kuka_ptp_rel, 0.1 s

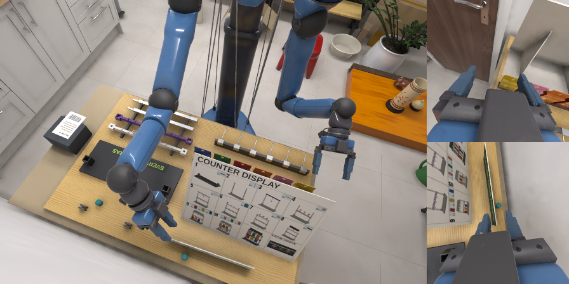R joints 1 57 55 33 -88 -85, 791 -111 1016, 35 53 -77, 93 -11 35, 36. L joints 34 5 137 29 -87 -20, 516 380 1027, 86 0 -50, 0 -100 0, 94. Torso joints 609. Base. Camera 879 -3 1763, -48 -4 -88, -17 98 5

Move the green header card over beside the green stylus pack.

R: PTP_REL {A1 0.05, A2 0.05, A3 0.17, A4 0.02, A5 -0.20, A6 0.08}
L: PTP_REL {A1 0.07, A2 0.04, A3 0.10, A4 0.06, A5 -0.14, A6 0.03}
SET_torso({t1 -3.8})
